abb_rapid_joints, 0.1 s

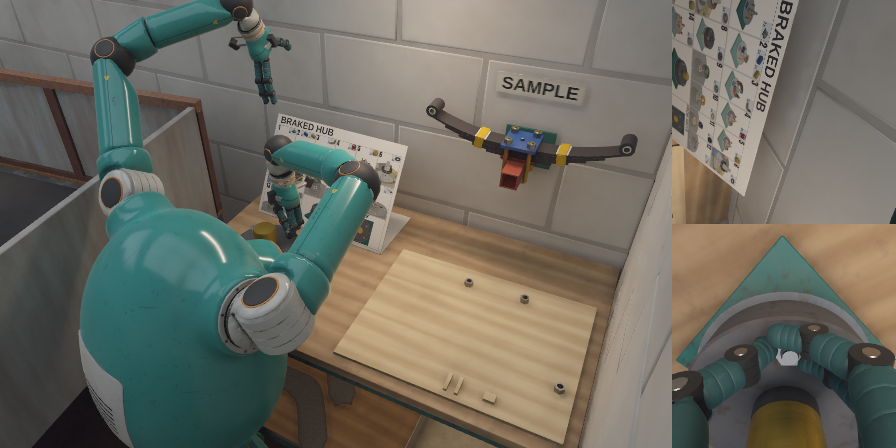R joints 112 7 -85 75 -77 79 4, 362 172 116, 1 -1 -100, -9 -100 1, 2, tips 0 -13 144, 12 -2 140, -12 15 146. L joints 149 81 -118 88 -72 80 57, 518 356 438, 48 10 -87, 76 44 47, 126, tips 0 86 138, 12 -85 140, -12 -86 139. Torso joints 484. Base. Camera -316 -777 1010, 53 60 -61, 73 -68 -4
T_ROB_R: MoveAbsJ [111.7,7.4,-85.2,75.4,-76.8,79.0,3.8], vmax, fine, tool0;
T_ROB_R: g_MoveTo 1.8;
T_ROB_R: Set_thumb [0.0,-12.5,143.9];
T_ROB_R: Set_index [11.5,-2.3,140.0];
T_ROB_R: Set_middle [-11.5,14.9,146.2];
T_ROB_L: MoveAbsJ [149.4,80.6,-118.0,88.5,-72.1,79.7,57.2], vmax, fine, tool0;
T_ROB_L: g_MoveTo 126.1;
T_ROB_L: Set_thumb [0.0,86.4,138.4];
T_ROB_L: Set_index [11.5,-85.0,139.7];
T_ROB_L: Set_middle [-11.5,-85.7,139.5];
Set_torso [484.4];
Set_base [0.0,0.0,0.0];

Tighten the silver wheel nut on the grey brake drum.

T_ROB_R: MoveAbsJ [111.7,7.6,-85.1,75.9,-76.7,79.0,3.8], vmax, fine, tool0;
T_ROB_R: g_MoveTo 0.0;
T_ROB_R: Set_thumb [0.0,-7.4,141.4];
T_ROB_R: Set_index [11.5,-2.2,140.4];
T_ROB_R: Set_middle [-11.5,9.2,144.0];
T_ROB_L: MoveAbsJ [149.4,80.6,-118.0,88.6,-72.1,79.7,57.3], vmax, fine, tool0;
T_ROB_L: Set_thumb [0.0,86.9,138.7];
T_ROB_L: Set_index [11.5,-84.4,140.4];
T_ROB_L: Set_middle [-11.5,-85.9,139.6];
Set_base [-0.1,0.0,0.0];
